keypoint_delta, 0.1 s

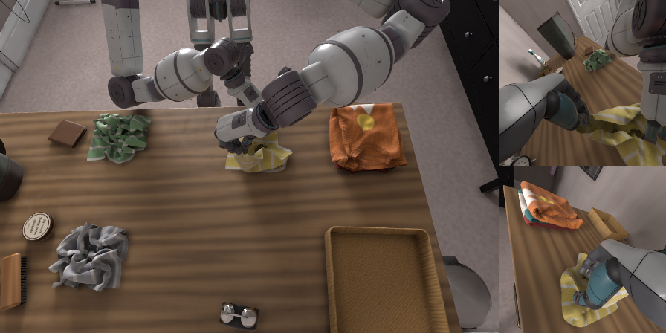R -15 790 517, 1 100 -2, 66 -2 -75, 46, tips 21 25 153, 30 91 155, 6 91 154. L -64 652 354, 1 100 1, 100 -1 -1, 0, tips 21 -48 154, 30 -63 155, 11 -63 156. Base. Camera 1641, -5 91 41, 100 6 0

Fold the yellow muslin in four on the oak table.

R501500499502500494499500504t500501500i500498500m500499500 L500500500t505459480i498523488m496514492 B500500500
